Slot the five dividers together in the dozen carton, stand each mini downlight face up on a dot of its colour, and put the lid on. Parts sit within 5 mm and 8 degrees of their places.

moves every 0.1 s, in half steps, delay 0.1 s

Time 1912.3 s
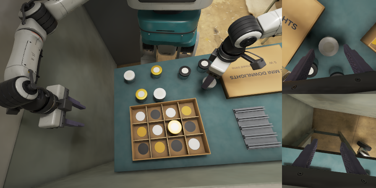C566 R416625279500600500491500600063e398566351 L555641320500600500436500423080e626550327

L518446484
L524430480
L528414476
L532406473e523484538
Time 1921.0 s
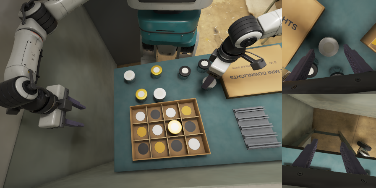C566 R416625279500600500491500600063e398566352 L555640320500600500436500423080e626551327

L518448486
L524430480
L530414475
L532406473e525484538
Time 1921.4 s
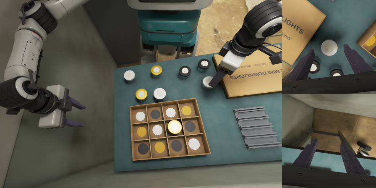C566 R416625279500600500491500600063e398566352 L559627316500600500436500423080e631549333

L530412477e517484530
L526424480e508486520
L520446484
L512464490
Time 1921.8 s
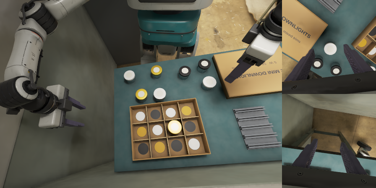C566 R416625279500600500491500600063e398566352 L565609311499600500436499423080e635547340

L506482496
hold
hold
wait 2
L494514504
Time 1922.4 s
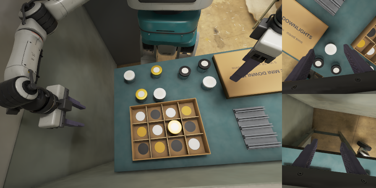C566 R416625279500600500491500600063e398566351 L566606310500600500436500423080e635546341

L486532510
L478554518
L470570525
L466584527e484504472
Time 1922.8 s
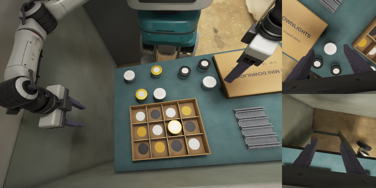C566 R416625279500600500491500600063e398566351 L564613313500600500436500423080e634547339

L464592529e475504464
L470586525e477510464
L478574518e479514468
L488556510e486514478
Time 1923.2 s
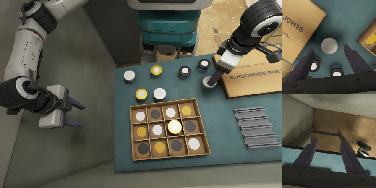C566 R416625279500600500491500600063e398566351 L557632318501600500436501423080e629548331

L494538506
L498520502
hold
hold
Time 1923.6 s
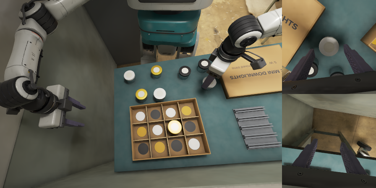C566 R416625279500600500491500600063e398566351 L555641320500600500436500423080e626551327

hold
L506484494
L510466490
L518446486
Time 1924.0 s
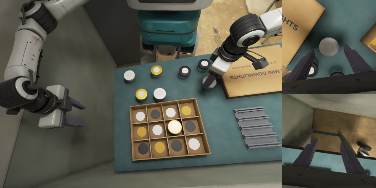C566 R416625279500600500491500600063e398566351 L556638319500600500436500423080e627550328

L524430482
L528414476
L532406473e521482536
L530412475
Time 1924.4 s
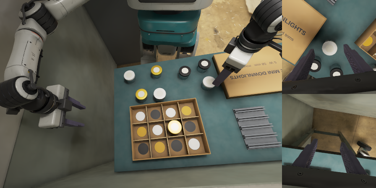C566 R416625279500600500491500600063e398566351 L561622315500600500436500423080e632549335

L526426480
L520446484
L512464490
L506482496
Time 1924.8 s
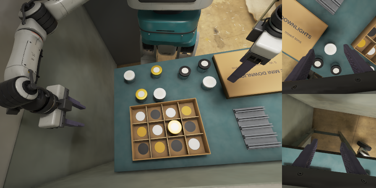C566 R416625279500600500491500600063e398566352 L566607311500600500436500423080e635547340

hold
L500500498
hold
hold
hold
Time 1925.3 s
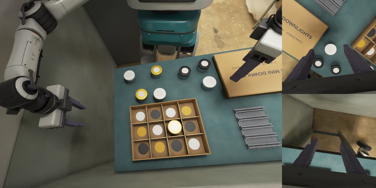C566 R416625279500600500491500600063e398566352 L566606310500600500436500423080e635546340

L494516506
L486532512
L478552518
L470570525e488502480
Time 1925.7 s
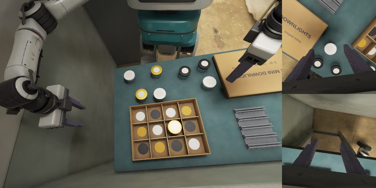C566 R416625279500600500491500600063e398566352 L564610312500600500436500423080e634546339

L466586529e482502472
L464592529e473506462
L470586525e475514462
L478574518e479514468
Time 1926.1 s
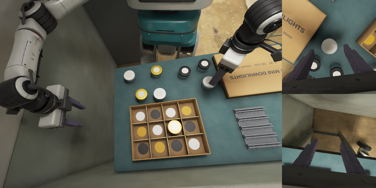C566 R416625279500600500491500600063e398566352 L557629318501600500436501423080e630547333

L488556510e484512478
L494538504
L498520502
L500506500
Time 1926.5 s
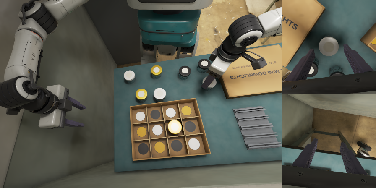C566 R416625279500600500491500600063e398566351 L555641320500600500436500423080e626550327

hold
hold
L506484496
L512466490
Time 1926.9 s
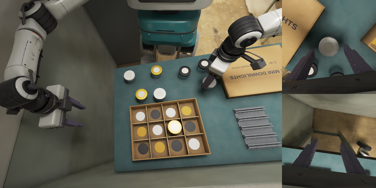C566 R416625279500600500491500600063e398566351 L555641320500600500436500423080e626550327

L516446484
L524430480
L530414475
L532406473e523482538
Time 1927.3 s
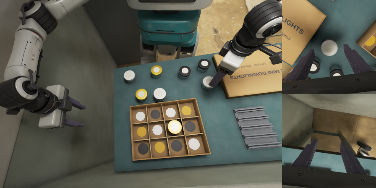C566 R416625279500600500491500600063e398566351 L559627316500600500436500423080e631549333

L528412478
L524424480
L520446484
L514464490
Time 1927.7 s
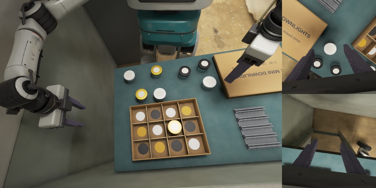C566 R416625279500600500491500600063e398566352 L565609311499600500436499423080e635546340

L506482496
hold
hold
hold
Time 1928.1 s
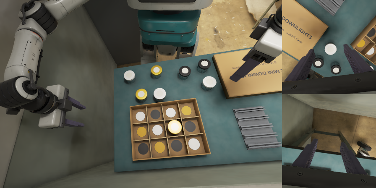C566 R416625279500600500491500600063e398566352 L566606310500600500436500423080e635546341

L500500500
L496508502
L490522506
L484542514
L474562520
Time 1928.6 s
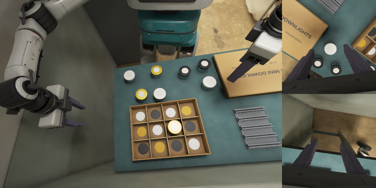C566 R416625279500600500491500600063e398566351 L565609311500600500436500423080e634546340

L468578527e486504476
L464590529e479502468
L468590527e477508464
L474580522e475512464
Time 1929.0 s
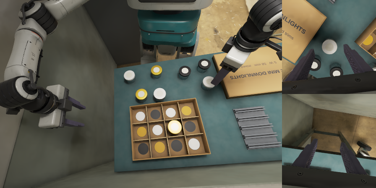C566 R416625279500600500491500600063e398566351 L558627317501600500436500423080e631547334

L484564514e480514472
L490548506e488520480
L496530502e502520492
hold
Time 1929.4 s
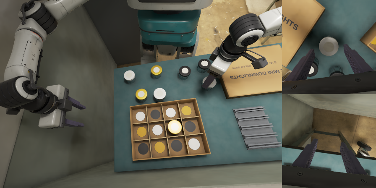C566 R416625279500600500491500600063e398566351 L555640320500600500436500423080e626550327

L500502500
hold
hold
L506484496
L512466492
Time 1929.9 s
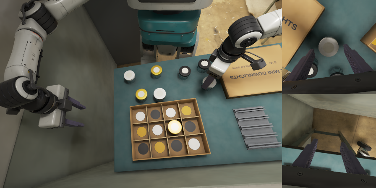C566 R416625279500600500491500600063e398566352 L555641320500600500436500423080e626551327

L518446486
L522430480
L528414476
L532406473
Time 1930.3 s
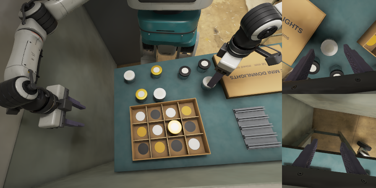C566 R416625279500600500491500600063e398566352 L558630317500600500436500423080e631550333

L530412475e514482528
L526426480
L520446486
L512464490
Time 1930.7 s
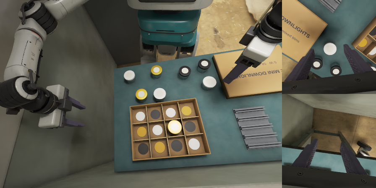C566 R416625279500600500491500600063e398566352 L565611312500600500436499423080e635547339

L506482494
hold
L500500500500500500500
hold
L498502500
L494516504
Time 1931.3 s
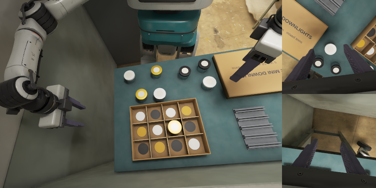C566 R416625279500600500491500600063e398566352 L566606310500600500436500423080e635546340

L488532512
L478552518
L470570525
L466586529e480502472
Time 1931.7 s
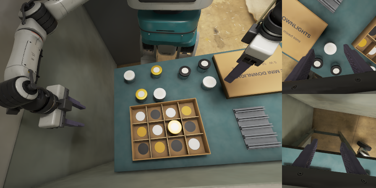C566 R416625279500600500491500600063e398566352 L564612312500600500436500423080e634547338

L464592529
L470584525
L478574518
L488556510
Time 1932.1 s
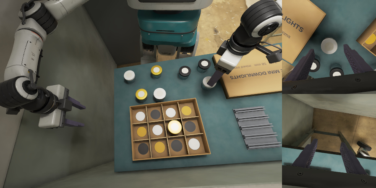C566 R416625279500600500491500600063e398566352 L557632318500600500436500423080e629549331

L494538504
L498520502
hold
hold
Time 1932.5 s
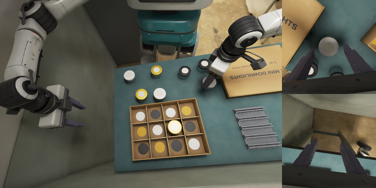C566 R416625279500600500491500600063e398566351 L555641320500600500436500423080e626552327

hold
L506484494
L512466490
L518446486e518484528
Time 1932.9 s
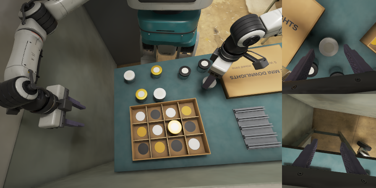C566 R416625279500600500491500600063e398566352 L556638319500600500436500423080e627552328

L524430482e523478536
L528414476e525484538
L532406473
L530412475
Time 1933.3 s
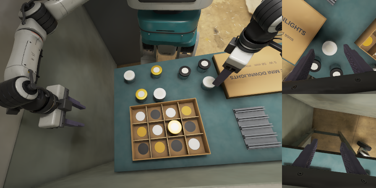C566 R416625279500600500491500600063e398566352 L561622315499600500436499423080e633548336

L526426480
L518446486
L512464490
L506482494
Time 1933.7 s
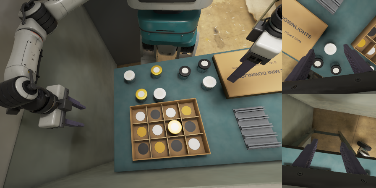C566 R416625279500600500491500600063e398566352 L566607311499600500436499423080e635547340

hold
L500500500
hold
L498502500
L494516504
L488532510
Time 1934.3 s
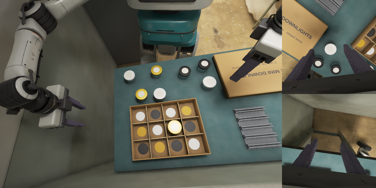C566 R416625279500600500491500600063e398566352 L566606310500600500436500423080e635547340

L478552518e492500488
L470570525e484498480
L466584529
L466592529
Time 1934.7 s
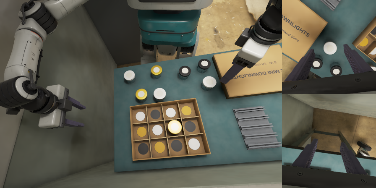C566 R416625279500600500491500600063e398566352 L562617314500600500436500423080e633547337

L470586525
L478574518
L488556510e484510478
L494538504
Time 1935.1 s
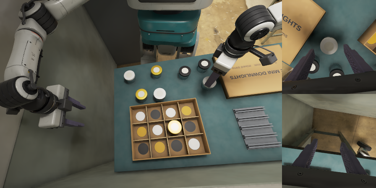C566 R416625279500600500491500600063e398566351 L556635319500600500436500423080e628550329

L498520502
hold
hold
hold
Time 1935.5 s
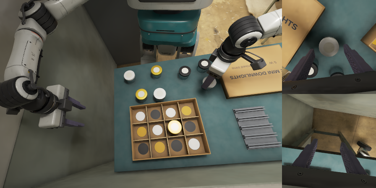C566 R416625279500600500491500600063e398566351 L555641320500600500436500423080e626551327

hold
L504484494
L510466490
L518446486
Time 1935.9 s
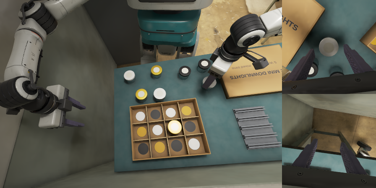C566 R416625279500600500491500600063e398566352 L555638319500600500436500423080e627551328

L524430482
L530414475
L532406473e517482534
L530412475
